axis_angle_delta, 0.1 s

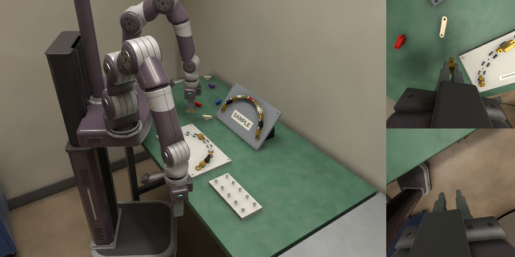R 249 -481 952, 0 0 -100, 22 -97 0, 26. L 313 132 932, 0 2 -100, -15 -99 -2, 11. Base. Camera 267 -1169 1753, 4 81 -59, 100 -4 1

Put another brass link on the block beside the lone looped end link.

right position: 0.0 0.0 0.0
left position: -1.1 -6.2 -0.2; rotation: -0.29 0.18 -0.94 3.2; gripper: 0.0
